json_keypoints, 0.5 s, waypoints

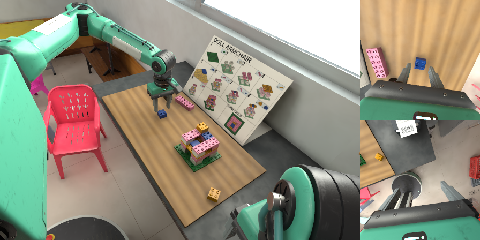R 443 -334 268, 0 0 -100, 0 -100 0, 110. L 532 297 59, 1 0 -100, -99 -12 -1, 48. Base. Camera 288 -346 642, 34 64 -69, 92 -39 8
{"right": {"points": [442.8, -333.8, 387.9, 442.5, -268.8, 267.9, 442.5, -398.8, 267.9]}, "left": {"points": [531.0, 296.4, 179.0, 498.2, 292.6, 58.7, 565.4, 300.4, 59.2]}, "base": [0.0, 0.0, 0.000]}

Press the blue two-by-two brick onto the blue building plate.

{"right": {"points": [442.8, -333.9, 387.9, 442.5, -268.8, 268.0, 442.5, -398.8, 267.9]}, "left": {"points": [530.7, 295.2, 156.4, 497.8, 291.7, 36.3, 565.0, 299.0, 36.6]}, "base": [0.0, -0.1, 0.000]}
